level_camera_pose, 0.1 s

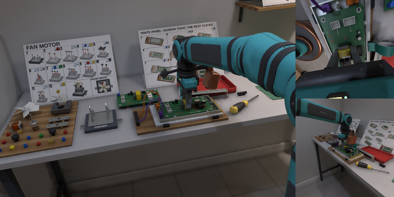R 116 501 819, 0 100 0, -17 0 98, 36. Camera 566, -4 50 87, 100 8 0
R529625455500600500483500598036

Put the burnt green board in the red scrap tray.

R530623455500600500483500599000
